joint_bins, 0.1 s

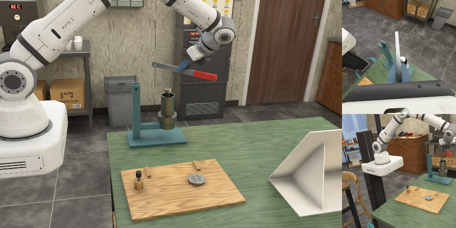R joints -8 44 77 36 88 46, 593 203 1126, -46 53 -71, 76 65 0, 12. Torso joints 613. Base. Camera 279 -923 1465, 22 88 -41, 97 -23 3

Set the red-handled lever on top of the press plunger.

124 132 122 123 135 122 0 128 128 128 128
